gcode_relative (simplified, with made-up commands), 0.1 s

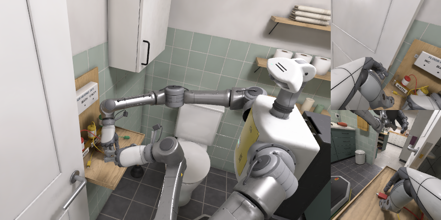R 675 21 24, -32 -5 -95, -15 99 0, 13, tips 15 30 134, 17 71 136, 7 47 80, -11 44 71. L 600 168 200, 62 -53 -57, -65 -76 0, 58, tips 13 -14 134, 26 -88 135, 7 -88 135, -11 -44 71. Base. Camera 340 728 790, 15 -84 -53, -96 -25 13

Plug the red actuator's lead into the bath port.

T1 G91 G1 X-0.6 Y0.2 Z-2.3 A0.0 B0.0 C0.0 S6.7
T1 M100 (thumb) 0.2 1.1 0.0
T1 M100 (index) 0.0 -1.9 0.0
